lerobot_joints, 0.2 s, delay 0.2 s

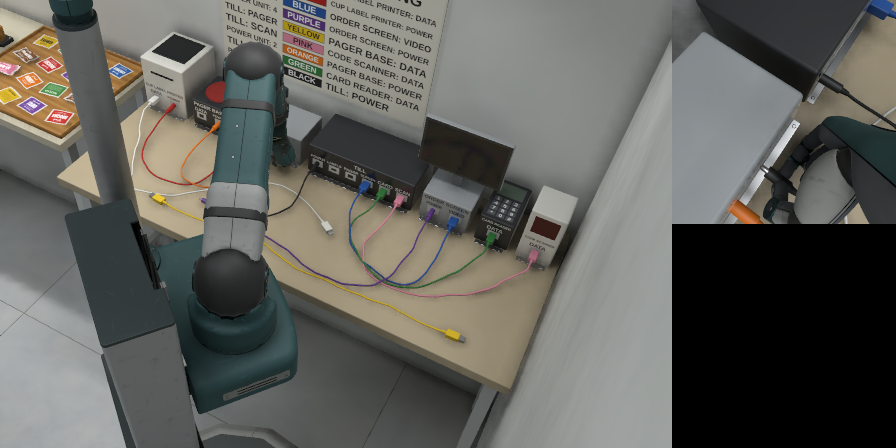R joints -62 55 89 19 121, 338 569 879, -21 71 -68, 50 -52 -70, 0, tips 18 35 106, 19 55 108, 6 45 63. Torso joints 711. Base. Camera -120 -630 2039, 33 59 -74, 90 -42 6
{"j1.pos": -62.1, "j2.pos": 54.9, "j3.pos": 89.1, "j4.pos": 19.5, "j5.pos": 121.4, "grip.pos": 0, "thumb_x.pos": 18.3, "thumb_y.pos": 35.1, "thumb_z.pos": 106.2, "index_x.pos": 18.7, "index_y.pos": 55.4, "index_z.pos": 107.7, "middle_x.pos": 6.4, "middle_y.pos": 45.2, "middle_z.pos": 62.6, "t1.pos": 711.5, "forward.pos": 0.0, "left.pos": 0.0, "turn_left.pos": 0.0}

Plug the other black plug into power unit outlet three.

{"j1.pos": -62.0, "j2.pos": 54.9, "j3.pos": 88.7, "j4.pos": 20.0, "j5.pos": 121.4, "grip.pos": 0, "thumb_x.pos": 22.3, "thumb_y.pos": 54.1, "thumb_z.pos": 95.2, "index_x.pos": 23.7, "index_y.pos": 37.4, "index_z.pos": 93.7, "middle_x.pos": 6.5, "middle_y.pos": 45.1, "middle_z.pos": 62.7, "t1.pos": 711.5, "forward.pos": 0.1, "left.pos": 0.0, "turn_left.pos": 0.0}
